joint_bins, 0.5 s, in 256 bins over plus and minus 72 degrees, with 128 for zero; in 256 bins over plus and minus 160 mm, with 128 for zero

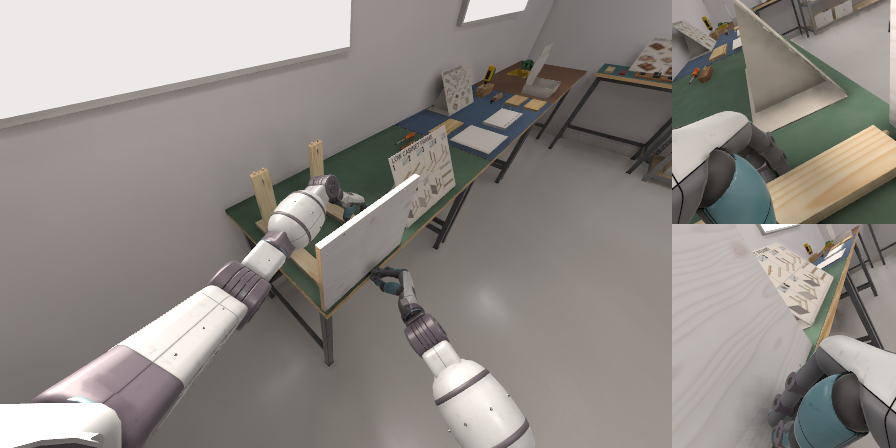R joints -2 26 -20 112 -12 -24 107, 571 -116 827, 53 73 -43, 81 -59 -1, 0, tips 21 51 153, 34 64 155, 9 63 154. L joints 55 5 -34 54 48 -60 -21, 834 -54 821, -11 -13 -99, -74 67 -1, 54, tips 23 -22 153, 33 -97 154, 10 -96 153. Torso joints 555. Base. Head 2 46. Camera 127 3 1537, 70 3 -72, 4 -100 0

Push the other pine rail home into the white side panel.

128 128 128 128 128 128 128 0 128 128 128 128 128 128 128 128 128 128 128 128 128 128 128 128 84 128 128 128 128 128 128 128 128 128 129 128 128 128 128 128
